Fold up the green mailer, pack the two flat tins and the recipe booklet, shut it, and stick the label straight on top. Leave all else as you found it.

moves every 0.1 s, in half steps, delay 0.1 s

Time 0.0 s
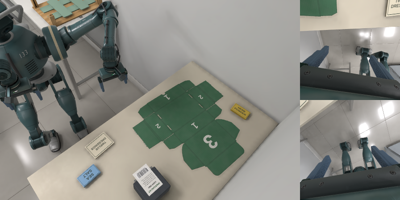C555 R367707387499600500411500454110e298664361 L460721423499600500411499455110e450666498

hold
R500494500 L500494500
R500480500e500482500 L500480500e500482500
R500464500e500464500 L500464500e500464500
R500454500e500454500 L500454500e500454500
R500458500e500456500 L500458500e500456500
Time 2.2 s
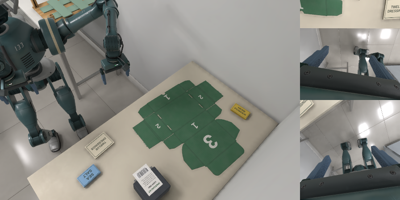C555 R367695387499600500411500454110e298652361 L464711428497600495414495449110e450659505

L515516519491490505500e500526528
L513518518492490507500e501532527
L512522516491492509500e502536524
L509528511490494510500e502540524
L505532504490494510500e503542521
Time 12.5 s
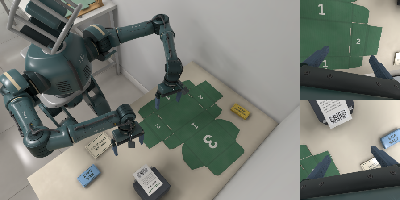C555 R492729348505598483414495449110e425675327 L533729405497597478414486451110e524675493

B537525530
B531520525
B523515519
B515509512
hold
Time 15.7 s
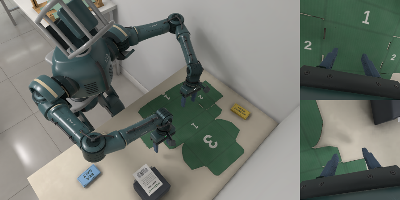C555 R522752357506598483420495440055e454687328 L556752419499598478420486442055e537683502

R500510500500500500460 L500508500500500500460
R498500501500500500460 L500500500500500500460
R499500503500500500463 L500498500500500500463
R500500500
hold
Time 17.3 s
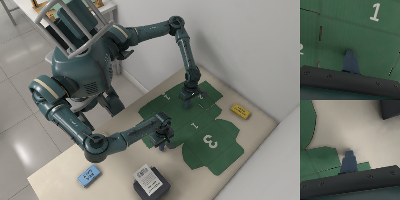C555 R521760359506598483420495441000e455691329 L556760419499597478420486442000e538686501

R513504506
R513502506
R507498505
R504496502
R503492501
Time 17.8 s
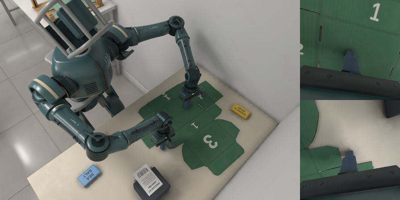C555 R523759360506598483420495440000e457691330 L556760419499598478420486442000e538686500

R504486500
R504476500
R506468503
R511464507
R521460513 L500518500500500500500
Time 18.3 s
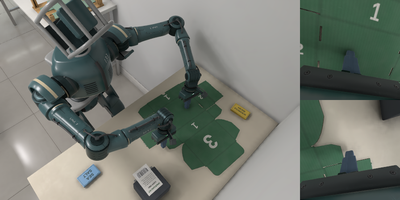C555 R524752361506598483420495440000e457688331 L556760419499598478420486442000e538686500

R529458518
R536462525e525478534
R542468529e531480545
R547478533
R549490536501500497500
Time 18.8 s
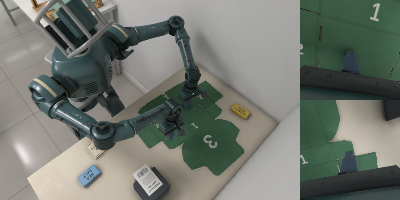C555 R533743368506598483420495440000e464684341 L556760419500597478420487442000e538686500

R551502535502500496500
R551514535504498495500
R547528533507496492500
R541540527507496489500
R530550520508498486500
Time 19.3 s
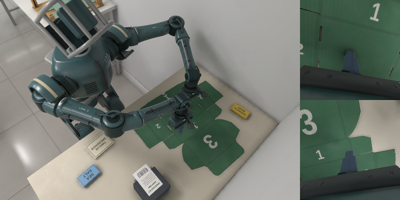C555 R545748377512599488421502439000e470689353 L556760419500597478420487442000e538686500

R521552513510498485500
R513548506509496488500e493522483
R506540503507498492500
R503524501
R501506497
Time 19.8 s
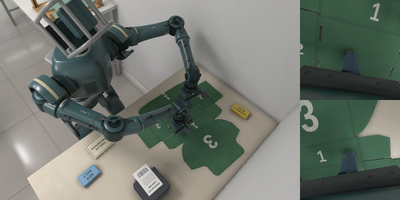C555 R548758379521597494422513438000e469694350 L556760419500598478420487442000e538686501

R497476495499500503500
R489452490497500506500
R475444480495502507500
R459444469493502508500
R446458462493502508500
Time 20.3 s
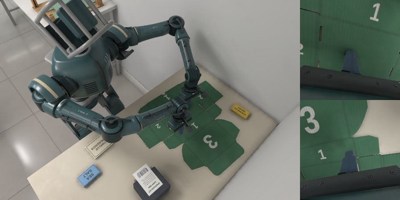C555 R542747375517598491421508439000e467688345 L556760419500597478420486442000e538686500

R437478467494502510500e468472449
R426496492494502510500e470476457
R417510521493502508500
R418518546
R423518554498502504500
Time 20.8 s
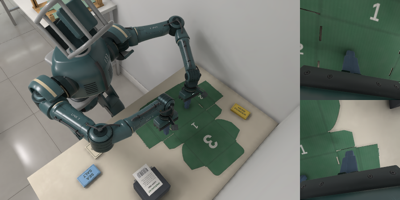C555 R522745376511598486421500439000e460683334 L556760419500597478420487442000e538686501

R425520558
R425520558498500504500
R423520559498500504500e509502511
R426518559e511502515
R429518557499502503500e514502520
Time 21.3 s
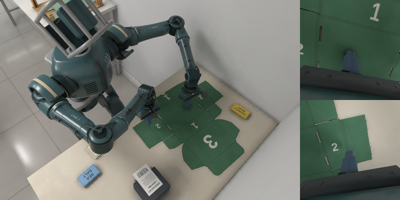C555 R501750392509598484420497440000e460684335 L556760419500597478420487442000e538685500

R432518554
R445512544499500503500
R458510531
R480506517499500503500
R494504506
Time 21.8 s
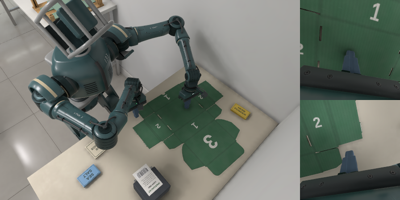C555 R487753402507598483420495440000e464686340 L556760419500597478420487442000e538686501

hold
hold
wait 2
R504502500
hold
R504502500
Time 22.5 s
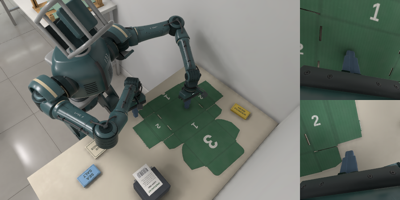C555 R487753402506598483420495440000e464686340 L556760419500597478420487442000e538686501

hold
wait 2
R507514505
R513526511
R517532513
R516530512500498500500
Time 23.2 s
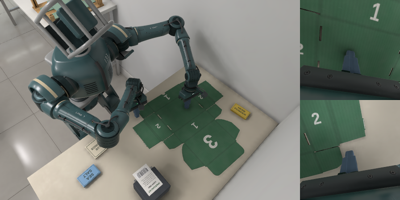C555 R489757404506598483420495440000e465689342 L556760419500597478420487442000e538686501

R514528508
R510522506
R510516506
R514516508
R515514510
